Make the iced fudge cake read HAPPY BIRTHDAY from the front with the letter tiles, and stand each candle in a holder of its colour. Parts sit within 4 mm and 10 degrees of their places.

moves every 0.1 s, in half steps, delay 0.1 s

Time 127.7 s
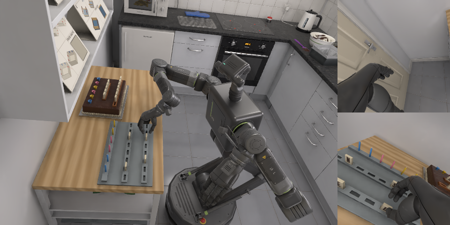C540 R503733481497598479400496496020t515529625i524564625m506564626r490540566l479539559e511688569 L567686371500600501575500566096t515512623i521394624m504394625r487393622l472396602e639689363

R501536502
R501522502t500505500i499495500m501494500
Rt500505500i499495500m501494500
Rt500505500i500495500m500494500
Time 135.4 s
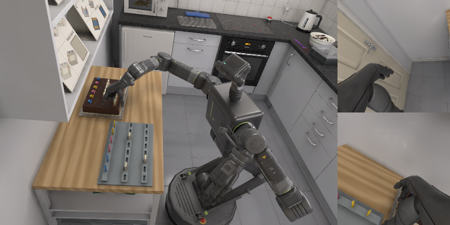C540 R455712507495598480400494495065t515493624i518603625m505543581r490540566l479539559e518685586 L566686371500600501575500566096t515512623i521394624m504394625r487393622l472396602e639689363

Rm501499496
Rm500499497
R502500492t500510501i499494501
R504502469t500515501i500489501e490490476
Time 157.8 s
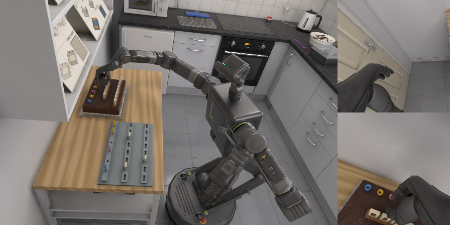C540 R434715546491597479401493509010t515529624i516564626m506544574r490540566l479539559e525688599 L566686372500600501575500566096t515512623i521394624m504394625r487393622l472396602e639689363

R553514396498492501500
R552514399500492500500
R551514400501490502500
R551518400502490503500
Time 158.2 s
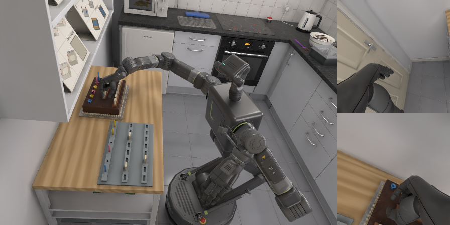C540 R443717528491597479400492504010t515529624i516564626m506544574r490540566l478539560e524689596 L566686372500600501575500566096t515512623i521394624m504394625r487393622l472396602e639689363

R552524399501492502500
R551528400501494502500e475498457
R548532407501494502500
R539528424501494502500
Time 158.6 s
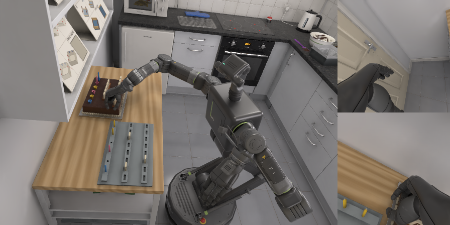C540 R454723505490597479401490498010t515529624i516564626m506544574r490540566l478539560e518689587 L566686371500600501575500566096t515512623i521394624m504394625r487393622l472396602e639689363

R532526445500496500500
R515512472
hold
hold
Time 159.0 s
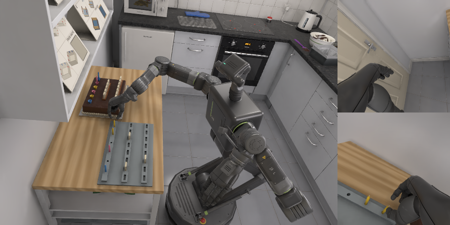C540 R458727497490597479401489497010t515529624i516564626m506544574r490540566l478539560e516690583 L566687371500600501575500566096t515512623i521394624m504394625r487393622l472396602e639689363

hold
hold
hold
R500498504
hold
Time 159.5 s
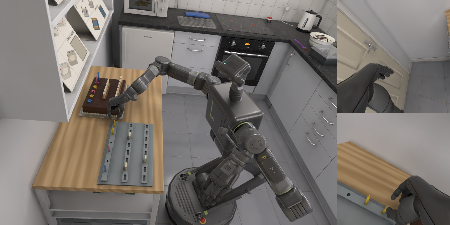C540 R458727498491597479401490497010t515529624i516564626m506544574r490540566l478539560e516690583 L566686371500600501575500566096t515512623i521394624m504394625r487393622l472396602e639689363

hold
hold
R502516503
R501532502t500502500i500496499
R503544501t500504500i500494499
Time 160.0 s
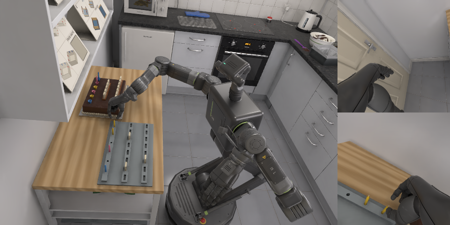C540 R458728498490597479401489497010t515529624i516564626m506544574r490540566l478539560e516691583 L566686371500600501575500566096t515512623i521394624m504394625r487393622l472396602e639689363

R501538502t500504500i500494500
R502524503t500504500
R502508503498500501500t500504500i501496500
Rt500504500i501495500
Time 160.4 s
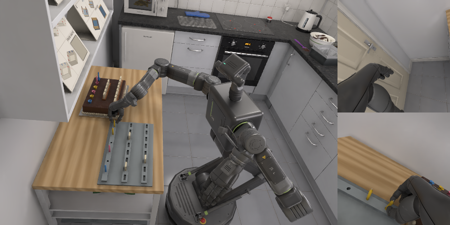C540 R458736498490597479401490497002t515534624i516558626m506544574r490540566l478539560e516694584 L566686371500600501575500566096t515512623i521394624m504394625r487393622l472396602e639689363

R501498502t500504500i501495500
Rt500501499i500498499
Rt500506498i500494497m500499499r500500499l500500499
R501498502t501510497i502490496m500500497r500500497l501500497
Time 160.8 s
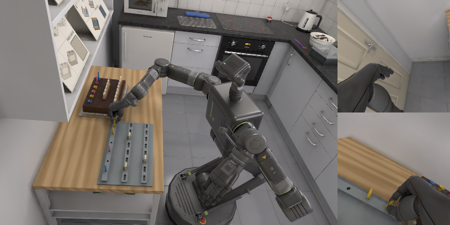C540 R458736498490597479401489497000t515535624i516555626m506544574r490540566l478539560e516694584 L566686371500600501575500566096t515512623i521394624m504394625r487393622l472396602e639689363

Rt501511496i502490496
Rt501511496i502490496m500500497r500500497l501501497
R501494502m500500497r500500497l501500498
R501490502m500500497l500500498
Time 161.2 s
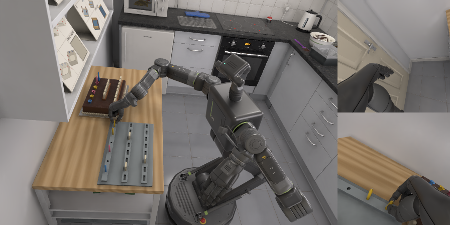C540 R458736498490597479401489497000t515537624i517555625m506544571r490540563l479540557e516694584 L566686371500600501575500566096t515512623i521394624m504394625r487393622l472396602e639689363

R501484502t501510497m500500497r500500497l500500498
R501482502
R500472504m500500497r500501497l500501498
R498458508
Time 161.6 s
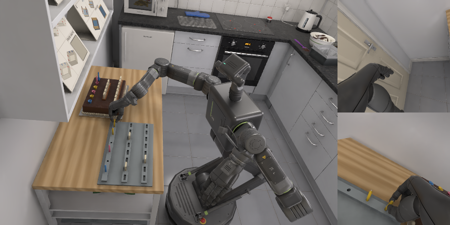C540 R458733498490597479401489497000t515537624i517555625m506544567r490540559l479540554e516693583 L566686371500600501575500566096t515512623i521394624m504394625r487393622l472396602e639689363

R489448524m500500497r500501498l500501498
R475448544500504500500
R463456565499506498500
R453460579499508498500t502511497m500501499r500501499l500501499
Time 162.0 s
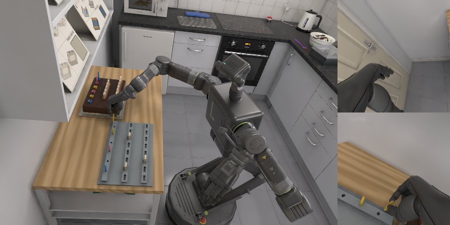C540 R455725502490597479401489497000t515537624i517555625m506544564r490541557l478541552e517690585 L566686371500600501575500566096t515512623i521394624m504394625r487393622l472396602e639689363

R448462587500508500500
R447462589500508500500
R447464589500508500500
R446466590500508500500
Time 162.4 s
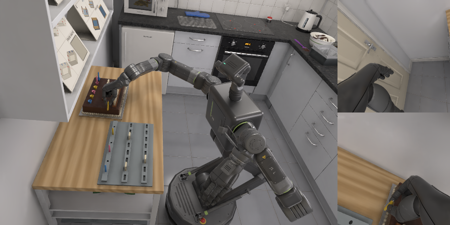C540 R445717518490597479401490503000t515537624i517555625m506545563r490542556l478542551e520688591 L566686372500600501575500566096t515512623i521394624m504394625r487393622l472396602e639689363

R445474593500508500500
R445480593500510500500
R445490593500510500500
R444496592500508500500
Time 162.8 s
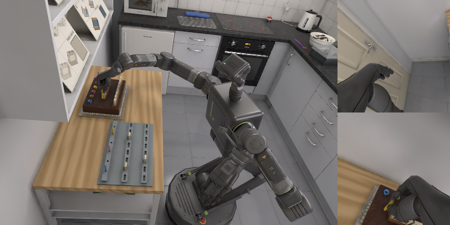C540 R432712538489597480401491510000t515537624i517555625m506545563r490542556l478542551e522687594 L566686372500600501575500566096t515512623i521394624m504394625r487393622l472396602e639689363

R446506590500508500500
R446512588498508501500
R454514578498508501500
R467512561500506500500
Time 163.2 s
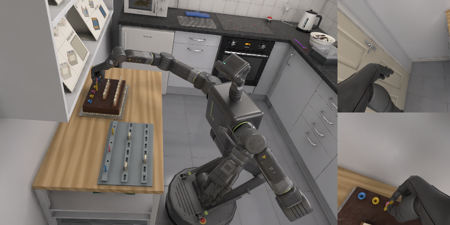C540 R421714556489597479401492515000t515537624i517555625m506545563r490542556l478542551e521688592 L566686372500600501575500566096t515512623i521394624m504394625r487393622l472396602e639689363

R482506535
R492502514
R499498503
hold
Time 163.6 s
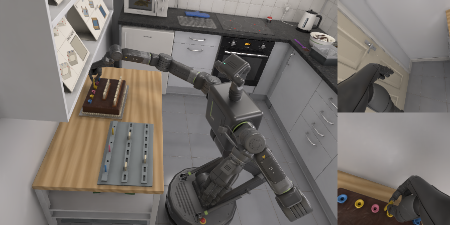C540 R417715563489597480402492517000t515537624i517555625m506545563r490542556l478542551e520688591 L566686372500600501575500566096t515512623i521394624m504394625r487393622l472396602e639689363

hold
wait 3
R502496499
hold
hold
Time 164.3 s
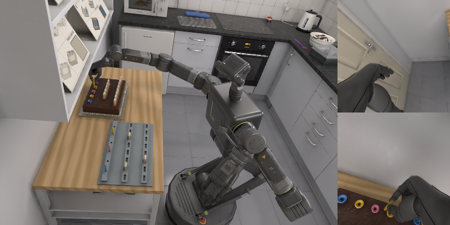C540 R417715562488597480402492517000t515537624i517555625m506545563r490542556l478542551e520688591 L566686372500600501575500566096t515512623i521394624m504394625r487393622l472396602e639689363

hold
R503498512499500498500
R504500526500500496500
R503504531499502494500
R503506527
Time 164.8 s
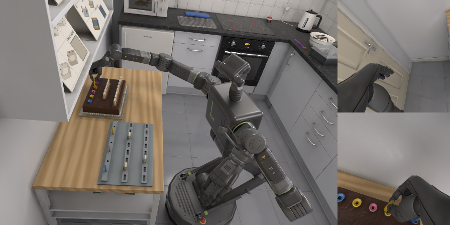C540 R417715566491597479402494517000t515537624i517555625m506545563r490542556l478542551e520688591 L566686372500600501575500566096t515512623i521394624m504394625r487393622l472396602e639689363

R501510516
R503514508
R503516501
R502516499
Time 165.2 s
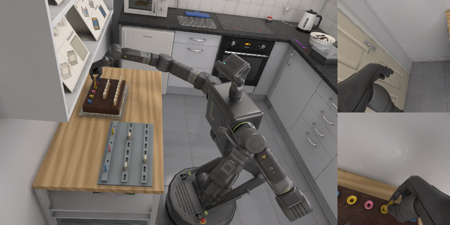C540 R417719568491597479402495517000t515537624i517555625m506545563r490542556l478542551e521690592 L566686372500600501575500566096t515512623i521394624m504394625r487393622l472396602e639689363

hold
R501502502
hold
Rt503511496i501490497r500501499
hold
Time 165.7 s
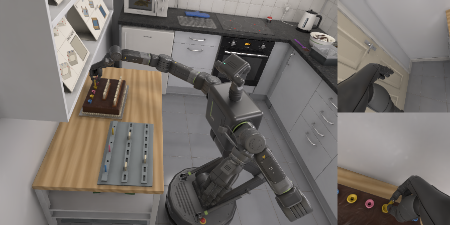C540 R417720568491597479402495517000t515537624i517555625m506545563r490542556l478542551e521690592 L566686372500600501575500566096t515512623i521394624m504394625r487393622l472396602e639689363

R503500501t501505498i500495498
R503504501t499499500i501499499r500499501
R503506501t499499500i501501499
Rt499499500i500501500
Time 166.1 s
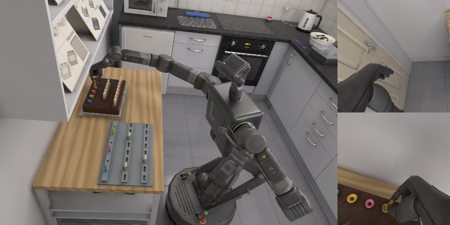C540 R417720568491597479402495518000t516536624i516556625m506545563r490543556l478542551e521690592 L566686372500600501575500566096t515512623i521394624m504394625r487393622l472396602e639689363

Rt500498500i500502500
Rt500497500i500502500
Rt500494500i499506500m500498503r500499502l500498503
Rt500496500m500499504r500499506l500499503
